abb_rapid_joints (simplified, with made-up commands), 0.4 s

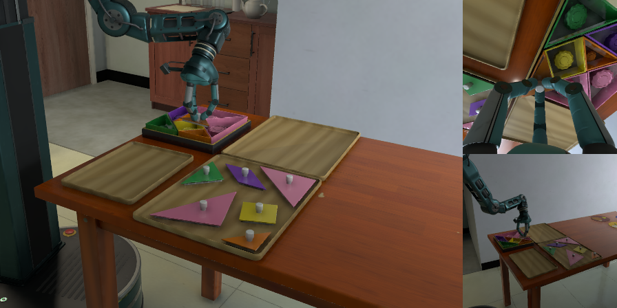R joints -10 23 73 -38 -114 -72, 473 7 96, -3 0 -100, 32 95 -1, 10, tips 0 -13 151, 11 7 152, -11 6 152. Torso joints 750. Base. Camera 828 -1194 530, -19 90 -40, 97 23 4
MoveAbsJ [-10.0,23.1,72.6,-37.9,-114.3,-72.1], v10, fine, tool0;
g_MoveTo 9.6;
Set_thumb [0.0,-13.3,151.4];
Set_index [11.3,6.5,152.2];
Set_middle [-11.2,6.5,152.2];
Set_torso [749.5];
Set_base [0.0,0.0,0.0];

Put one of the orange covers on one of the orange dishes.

MoveAbsJ [-10.0,22.8,72.6,-37.5,-113.6,-71.5], v10, fine, tool0;
g_MoveTo 0.0;
Set_thumb [0.0,1.7,143.3];
Set_index [-11.5,-4.3,137.5];
Set_middle [10.9,-3.6,138.1];
